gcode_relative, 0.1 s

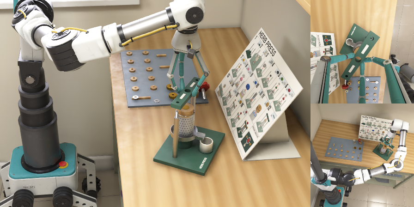R 525 -535 216, -1 0 -100, -87 50 1, 21, tips 0 -33 200, 3 6 198, -9 5 197. Base. Camera 272 -1814 1025, 11 83 -55, 99 -12 2

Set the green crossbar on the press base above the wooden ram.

G91 G1 X-1.2 Y0.5 Z-1.3 A0.1 B-0.3 C0.5 S6.1
